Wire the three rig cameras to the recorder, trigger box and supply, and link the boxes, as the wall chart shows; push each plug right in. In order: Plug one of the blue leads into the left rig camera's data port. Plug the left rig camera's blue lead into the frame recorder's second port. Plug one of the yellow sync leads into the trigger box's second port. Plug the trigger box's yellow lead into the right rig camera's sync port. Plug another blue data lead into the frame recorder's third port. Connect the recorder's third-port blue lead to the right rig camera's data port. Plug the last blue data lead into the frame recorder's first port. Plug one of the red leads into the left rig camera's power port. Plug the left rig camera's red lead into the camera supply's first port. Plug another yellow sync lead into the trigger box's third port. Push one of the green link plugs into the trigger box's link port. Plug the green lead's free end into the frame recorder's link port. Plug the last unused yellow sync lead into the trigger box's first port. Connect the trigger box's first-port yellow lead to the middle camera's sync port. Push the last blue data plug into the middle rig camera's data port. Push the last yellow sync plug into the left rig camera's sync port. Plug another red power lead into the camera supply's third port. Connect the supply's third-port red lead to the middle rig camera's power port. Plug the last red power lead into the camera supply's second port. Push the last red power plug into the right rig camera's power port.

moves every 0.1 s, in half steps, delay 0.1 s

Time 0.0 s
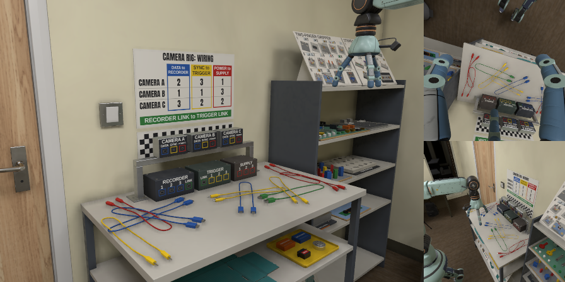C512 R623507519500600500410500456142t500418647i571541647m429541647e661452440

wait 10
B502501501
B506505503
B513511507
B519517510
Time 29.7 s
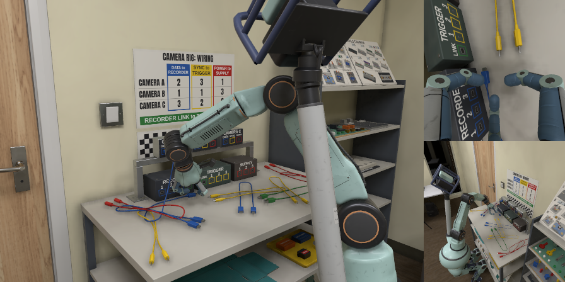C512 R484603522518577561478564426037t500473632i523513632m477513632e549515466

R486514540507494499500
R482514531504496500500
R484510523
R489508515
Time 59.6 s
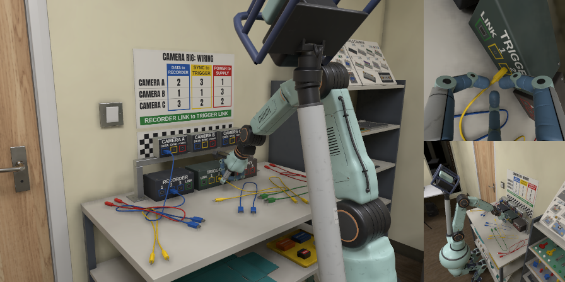C512 R513603558463580547544470585018t500483633i514508632m485509633e576504467

R505482496
R501494498
hold
hold
R505490496
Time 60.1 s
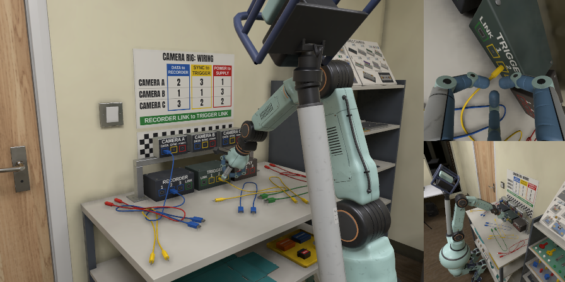C512 R514600557463580548544470585018t500483633i514508632m485509633e578503465

R509478489499498497500
R510470478496488491500
R512468470493476484500
R510476466489462480500
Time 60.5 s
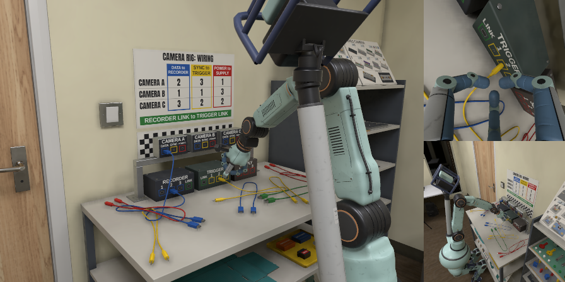C512 R515597555464581546542470585018t500483633i514508632m485508633e580502462

R506484465488450477500
R504490465486444480500
R505494464486440485500
R505500464488436493500
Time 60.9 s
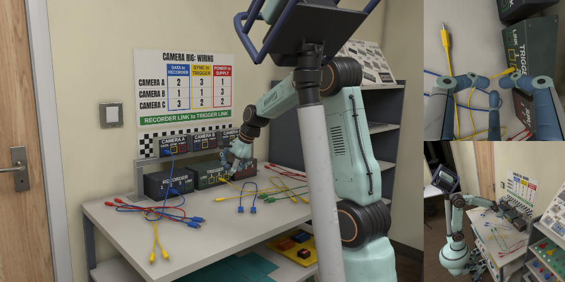C512 R517592546465590526504474596018t500483633i515508632m485508633e581502460

R504506465488436500500
R504510468489438507500
R504512468492440514500
R504514468496442519500
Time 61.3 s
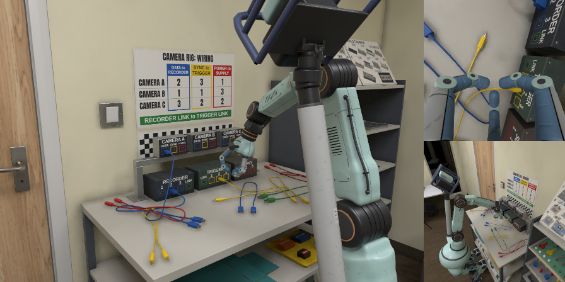C512 R518592538459591500459481589018t500483633i515508632m485508633e579503464

R505518471497444521500
R503522479499458518500
R502528488499474513500
R502526492501486507500
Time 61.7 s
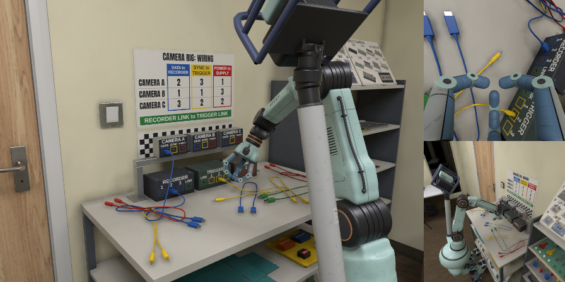C512 R518596531450585481431475568018t500483633i515508632m485508633e578505469

R501520498
R500510500
hold
hold
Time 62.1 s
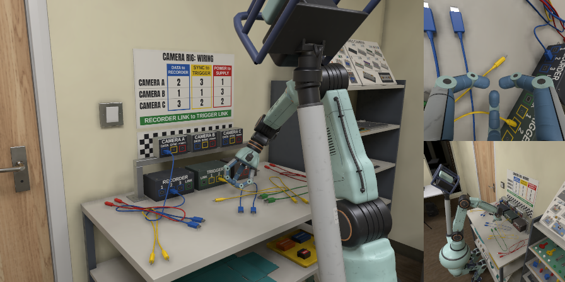C512 R518600530449583478428472563018t500483633i515508632m485508633e577506471

R493506496
R484516491499498502500
R474526485499496502500
R467534481500496500500
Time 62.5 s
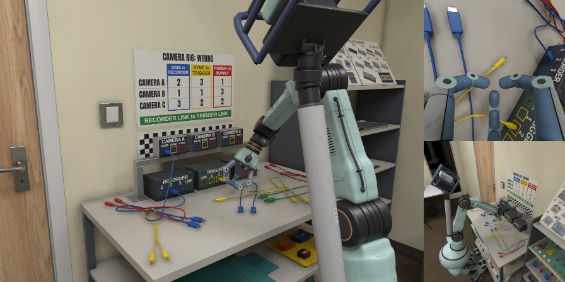C512 R517602529449583478428472563018t500483633i515508632m485508633e576506472

R470536480
R476534486
R484528491
R493522496
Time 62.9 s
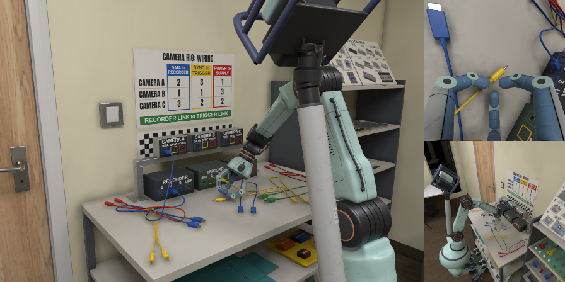C512 R510609525449583477426472562018t500483633i515508632m485508633e574507475

R498514499
R498510499
hold
hold
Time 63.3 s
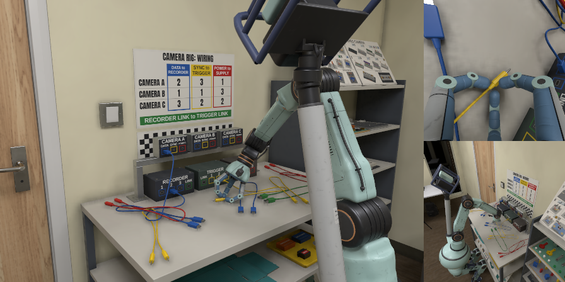C512 R510612525449583477427472562018t500483632i515508632m485509633e573508476

hold
Rt500505501i496498501m504497500
R498504499i496498500
R498506499t500505500i496497500m504497500
Rt500505500i500500499m504497500
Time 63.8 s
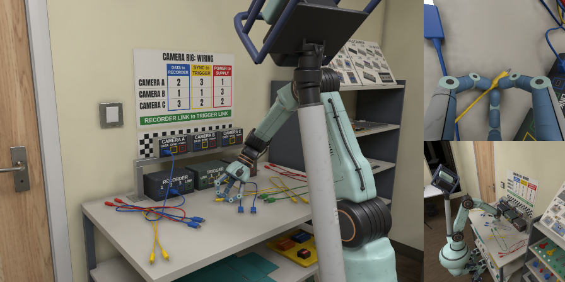C512 R510612525449583477426472562012t500487633i513508633m488507633e573508476

R500508500t500505500m504497500
R499508502t500499500m502498500
R499508502t500502498i496497498m503497497
Rt500503497i494496497m505496496
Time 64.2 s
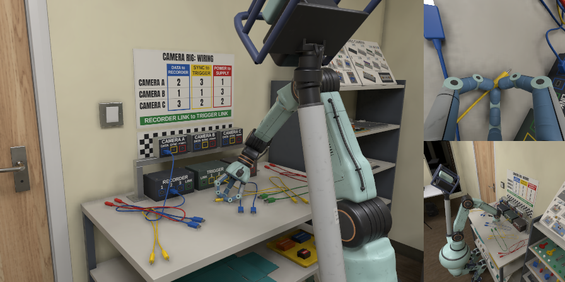C512 R510613525449583477427472562008t500490633i513508632m491506633e573508476

Rt500504498
Ri494497498
R499504502
R497500501
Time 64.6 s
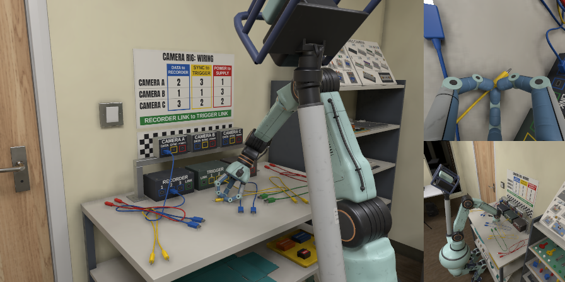C512 R510613525449583477427472562006t500490633i511506631m492506633e573508476

R497492501
R500482500
R500472500
R500468500500498500500m505496496
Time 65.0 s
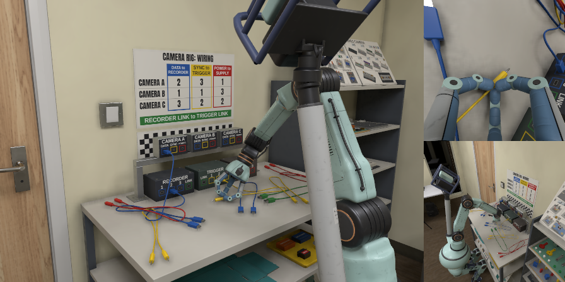C512 R509612525449583477427472562004t500490633i509505630m492506633e573508475

R500472500
R500480500
R500488500
hold
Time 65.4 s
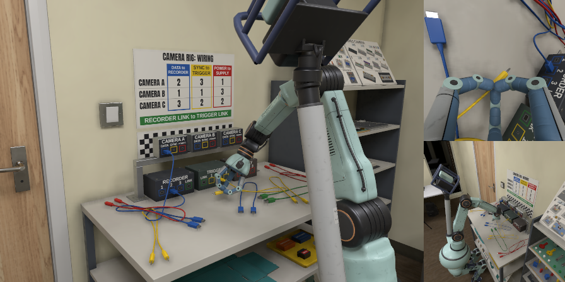C512 R509605525449583476426472561003t500491633i507504629m492507633e575507473

hold
hold
R500488500
R501474503500504500500
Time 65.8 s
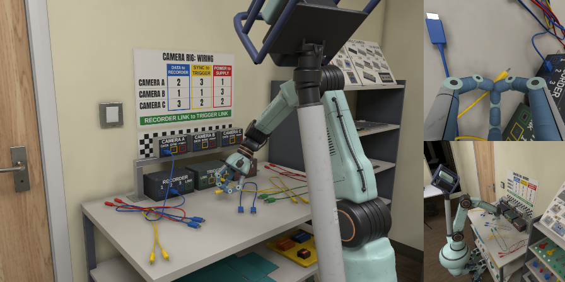C512 R509604525449583476426472561003t500491633i507504629m492507633e575506472

R506452510499514497500
R510434522501524494500
R518420538503538490500
R521412549501552489500
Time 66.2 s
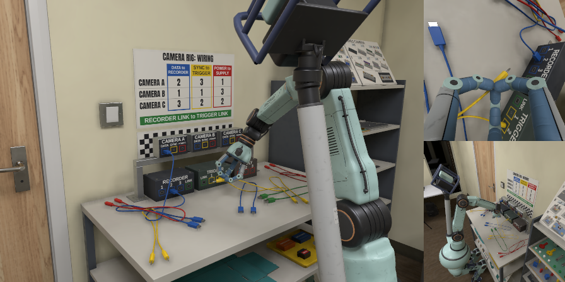C512 R511592528449585484434474571003t500491633i507504629m492507633e577504467

R522416554502558492500t500504497i499499500m506495495
R525426558503558495500t500505497i498499500
R531446571504558498500i498499499m507494494
R537470581504558500500i498499499
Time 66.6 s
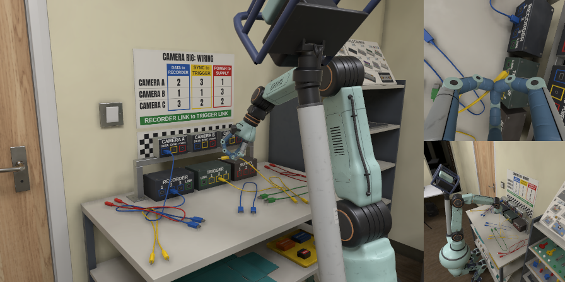C512 R517575541452587507468476592002t500491633i506504629m492507633e582501459

R540486592505560503500t500506496
R539492593505558507500
R539486593507558511500
R538476591509556512500
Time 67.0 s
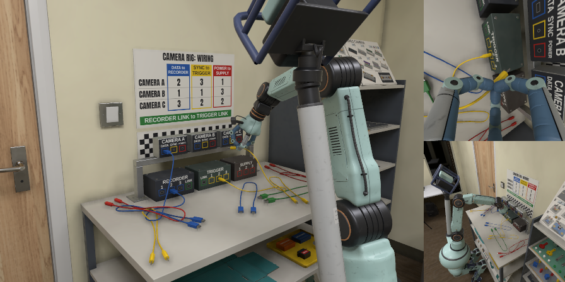C512 R526571562457585529511473596002t500491633i506504629m492507633e581502461

R529478579509548512500
R516488564508536509500
R502500545506520506500
R490510529
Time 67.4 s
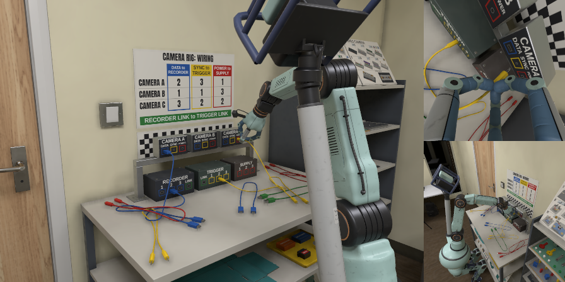C512 R531567578462580547543470585002t500491633i506504629m492507633e580503465

R487512518500502500500t500505497i499499500m506494495
R490510510t500504497m505495496
R495506504
R500502500502500501500
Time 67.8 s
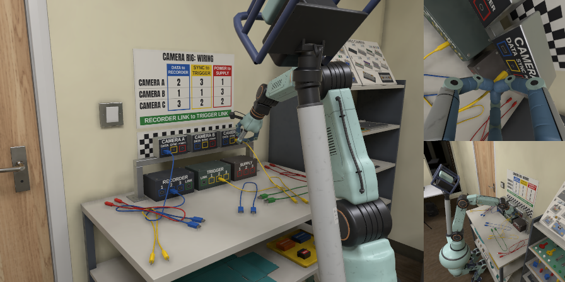C512 R529569582463580547544470585002t500491633i506504630m492507633e579505469

hold
hold
R497502510
R493502517498502499500
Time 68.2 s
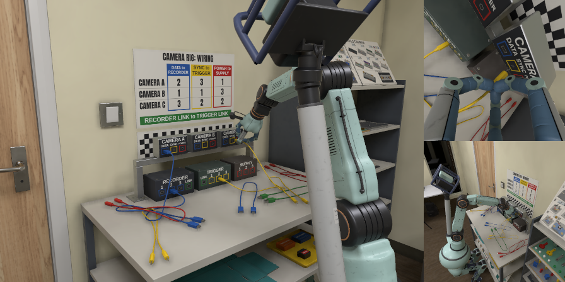C512 R529570582463579548544470584002t500491633i506504630m492507633e579504469

R492502514
R496502507
R500502504
R502504505
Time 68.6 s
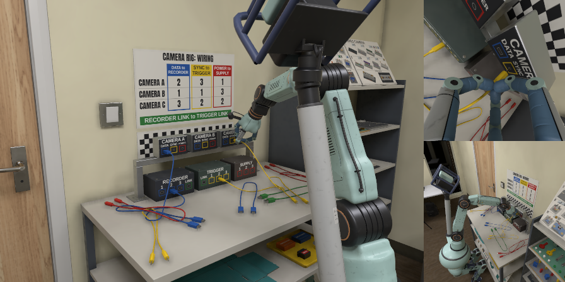C512 R528570585463580548545470584002t500491633i506504630m492507633e578506472

R500506504
R500506504
R500504504
R497500505
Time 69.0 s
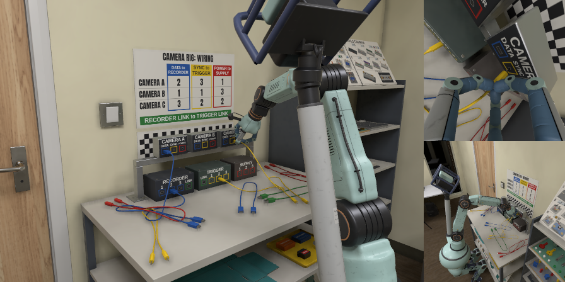C512 R528571586463580548545470584002t500491633i506504630m492507633e577506473

R494498506
R493498508
R494500506t500505497m506494495
Ri498499499m507494494
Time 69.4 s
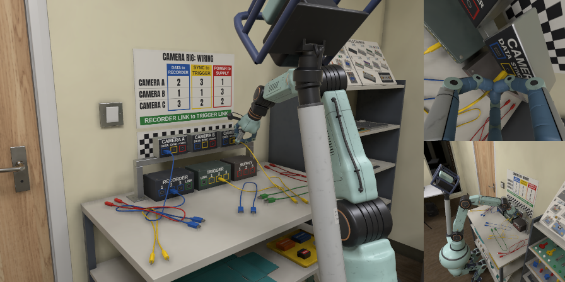C512 R527571586463580548545470584002t500491633i506504629m492506633e577507474

Rt500506496
hold
Rt500507496i497498498m509493493
R495500504t500508495i496498497m510493492
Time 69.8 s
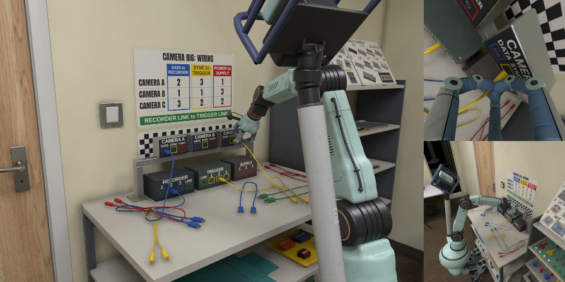C512 R527571587463580548545470584002t500491633i506503629m492506633e577507474

R493500508
R491500511
R490500513
R489502515
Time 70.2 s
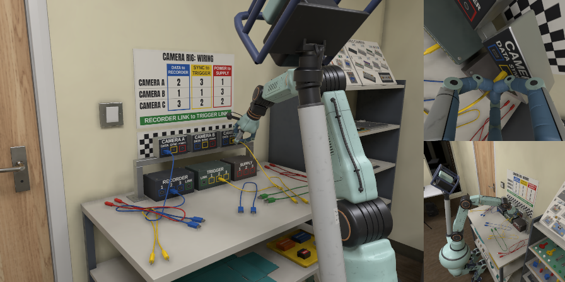C512 R527571587463580547545471584002t500491633i506503629m492506633e577507475

R487502515
R486502517
R487502515
hold
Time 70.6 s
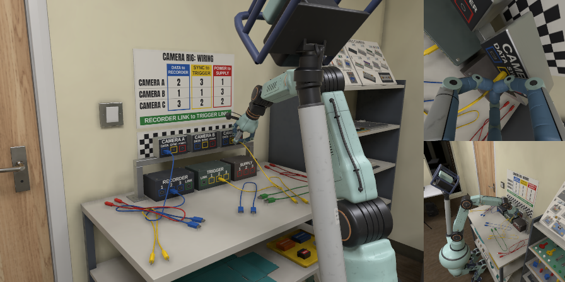C512 R526571588464580547545471584002t500490633i505503629m491506633e576508477

R488502516
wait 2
R493502508
R498502503
R500502500
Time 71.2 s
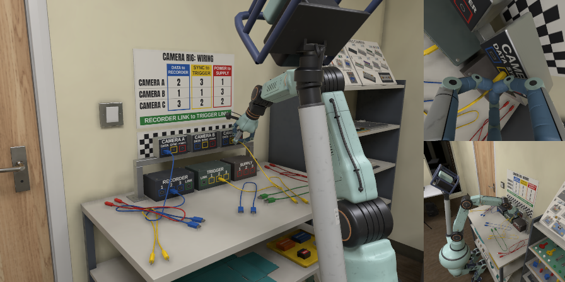C512 R526571588463580547545470584002t500489633i505503629m491505633e576508477

R502502497i497498498
R504502498t500505496i500500499m507495494
R504500498t500497499i505503502m499499498
R505498496t500492500i509505503m494502499
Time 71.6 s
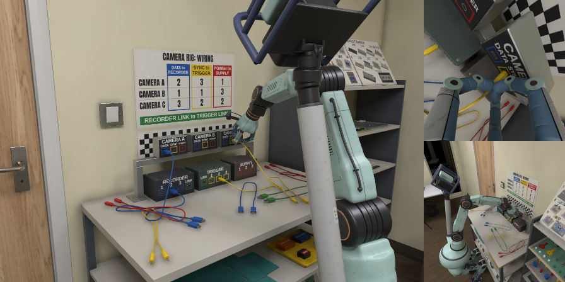C512 R526571588463580548545470584001t500491633i505504629m492507633e577507476

R506494494t500492500m493502499
R505488491m494502501
R505480491
R507474492
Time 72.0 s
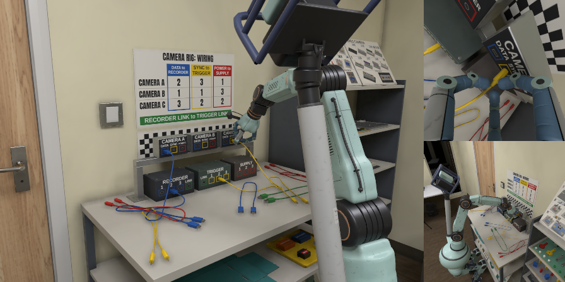C512 R527570587463580548545470584015t500483632i513508632m487508632e577506474

R508472493
R505482496
hold
hold
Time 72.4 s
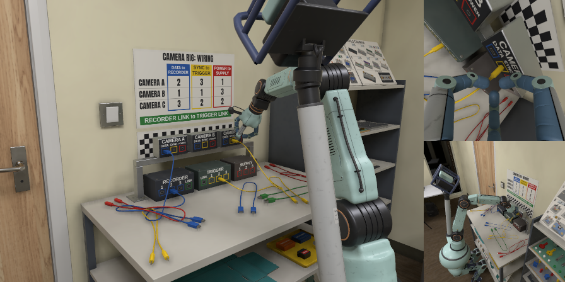C512 R528565585463580548545470584018t500482632i514509632m485508633e578506472

hold
R509496489
R518496473497500498500
R524504449489496496500
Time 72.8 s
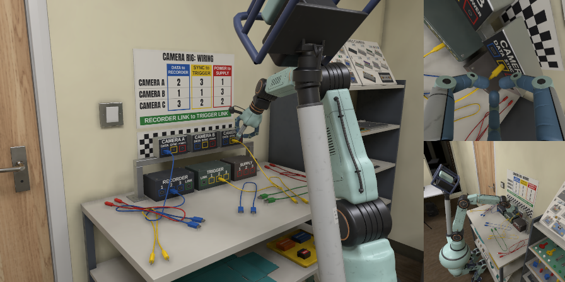C512 R530564584463580547545471584018t500482632i514509632m485508633e578505471

R524516426477490492500
R519534405462482485500
R512550394452476484500
R509560390445474483500
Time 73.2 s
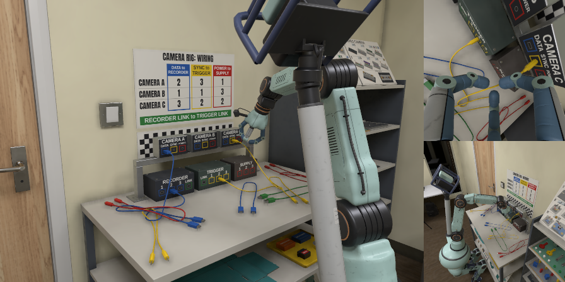C512 R534570565466590526535486593018t500482632i515509632m485508633e580503465

R508560389445474480500
R507560387443474479500
R507562387442474481500
R506564388444474482500
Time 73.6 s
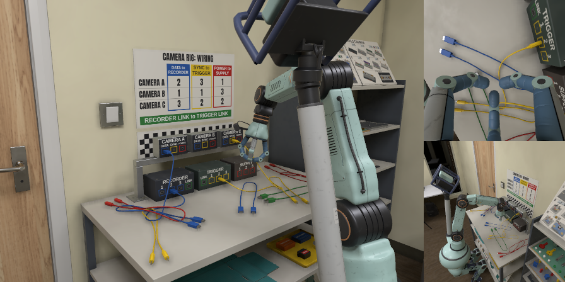C512 R536583540478596483517521596018t500482632i515509632m485508633e579504468

R506562393445476483500
R505558413455482486500
R504552440467486488500
R502540469482492495500
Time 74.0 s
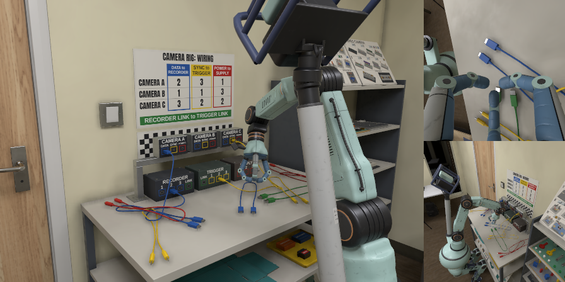C512 R538595518494586449507552585018t500482632i515509632m485508633e575507475

R501526489
R501512498
R500504500
hold
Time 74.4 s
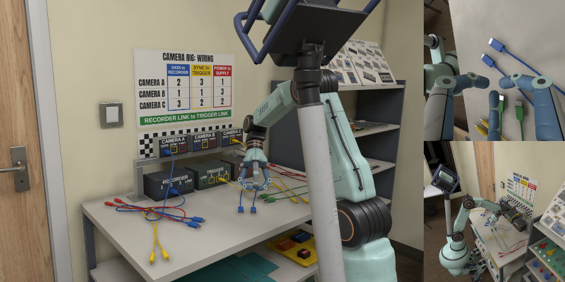C512 R538600515496583445505556583018t500482632i515509632m485508633e573509478

hold
R499506490
R497514480
R494524469498502499500
R492534461
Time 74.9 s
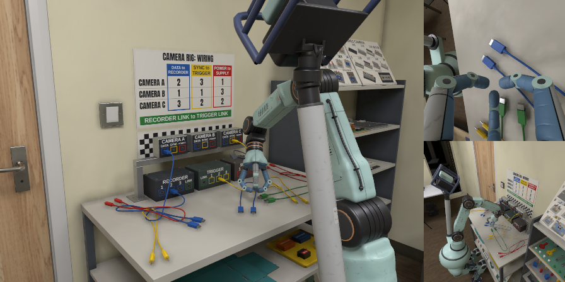C512 R538601514496583444506556583018t500482632i515509632m485508633e573509477

R494536462500502500500
R495534468
R497528480
R499524490
